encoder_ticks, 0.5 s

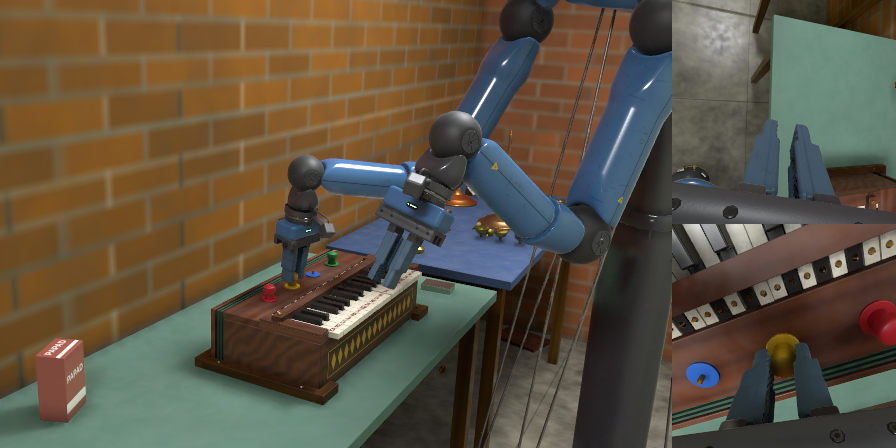R joints -4 22 76 -6 -94 59, 584 -201 150, 7 -10 -99, 82 58 0, 22. L joints 10 15 114 0 -101 -150, 576 305 322, 46 8 -88, 58 -78 23, 15. Torso joints 785. Base. Camera 946 1241 677, -29 -92 -27, -96 29 4
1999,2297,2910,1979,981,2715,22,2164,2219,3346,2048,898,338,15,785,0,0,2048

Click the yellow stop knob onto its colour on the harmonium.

2002,2303,2860,1981,1021,2716,0,2161,2223,3338,2046,899,339,15,784,0,0,2048
